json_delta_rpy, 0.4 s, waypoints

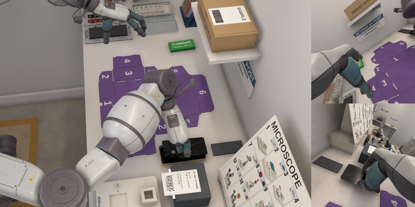R 885 -213 49, 23 -3 -97, -2 -100 2, 29, tips 22 23 153, 22 88 154, 9 56 79. L 729 215 182, 19 0 -98, -98 2 -19, 119, tips 21 14 152, 30 -130 154, 6 -130 154. Base. Camera 690 -808 1132, 9 59 -81, 99 -15 0

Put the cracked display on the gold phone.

{"right": {"position": {"x": -16.1, "y": 1.8, "z": -9.7}, "rotation": {"roll": 0.5, "pitch": 0.9, "yaw": -0.1}, "grip": 0.11, "thumb": {"thumb_x": 0.5, "thumb_y": 8.4, "thumb_z": -1.5}, "index": {"index_x": 1.1, "index_y": -8.3, "index_z": -1.5}, "middle": {"middle_x": 0.0, "middle_y": 0.1, "middle_z": 0.0}}, "left": {"position": {"x": -0.2, "y": 0.0, "z": 0.0}, "rotation": {"roll": 0.1, "pitch": 0.0, "yaw": 0.0}}, "base": {"forward": 0.0, "left": -0.1, "turn_left": 0.0}}
